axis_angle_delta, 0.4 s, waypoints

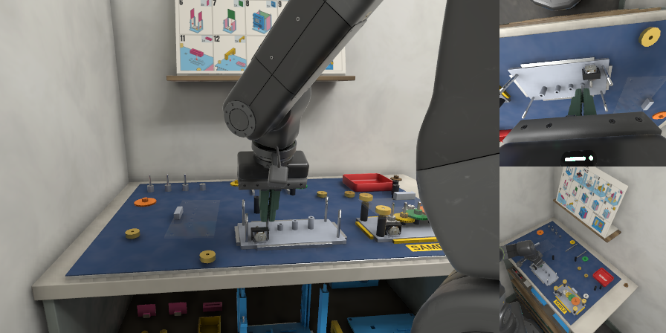R 348 246 851, 31 12 -94, -34 94 1, 3. Base. Camera -165 143 1074, 94 25 -25, 26 -97 0

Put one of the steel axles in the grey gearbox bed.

position: 0.0 0.1 -0.2; gripper: 0.0
base: 0.0 0.0 0.0
